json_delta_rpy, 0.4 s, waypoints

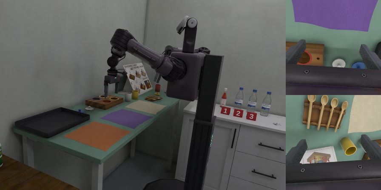R 381 -383 165, 18 28 -94, -14 95 26, 110. L 480 160 139, 0 0 -100, 0 100 0, 110. Base. Camera -253 1296 489, 40 -88 -25, -90 -43 8

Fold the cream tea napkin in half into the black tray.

{"right": {"position": {"x": -2.4, "y": 100.8, "z": -41.5}, "rotation": {"roll": 6.0, "pitch": -6.4, "yaw": 23.5}}, "left": {"position": {"x": 0.0, "y": 0.2, "z": 0.0}}}
